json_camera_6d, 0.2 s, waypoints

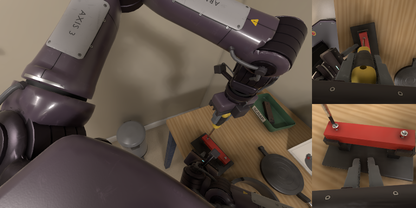R 209 220 610, 49 -3 87, 74 54 -40, 13. L 215 48 485, 0 59 81, 96 -23 17, 33. Base. Camera 1507, 0 -59 -81
{"right": {"position": [0.209, 0.220, 0.610], "rotation": [0.462, -0.840, -0.284, 0.741, 0.542, -0.396], "gripper": 0.013}, "left": {"position": [0.215, 0.048, 0.485], "rotation": [-0.285, -0.773, 0.567, 0.958, -0.232, 0.166], "gripper": 0.033}, "base": [0.000, 0.000, 0.000]}

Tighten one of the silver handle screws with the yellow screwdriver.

{"right": {"position": [0.210, 0.225, 0.615], "rotation": [0.466, -0.843, -0.271, 0.743, 0.538, -0.398], "gripper": 0.013}, "left": {"position": [0.215, 0.048, 0.485], "rotation": [-0.689, -0.584, 0.429, 0.724, -0.556, 0.407], "gripper": 0.000}, "base": [0.000, 0.000, 0.000]}
